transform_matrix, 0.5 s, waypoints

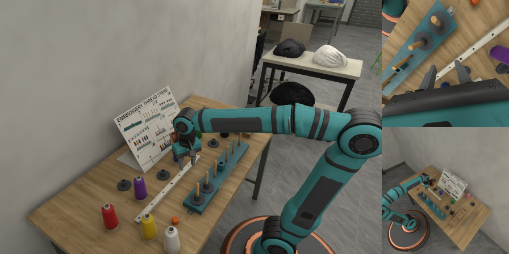R 491 34 145, 0 -1 -100, 58 81 -1, 45. Base. Camera 127 733 883, 37 -74 -57, -89 -45 1
matrix: -0.813 0.583 -0.004 0.491 0.583 0.813 -0.006 0.034 0.000 -0.007 -1.000 0.145; gripper: 0.045
base: 0.000 0.000 0.000

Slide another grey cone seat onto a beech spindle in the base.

matrix: -0.813 0.583 0.000 0.685 0.583 0.813 -0.003 0.110 -0.002 -0.002 -1.000 0.102; gripper: 0.047
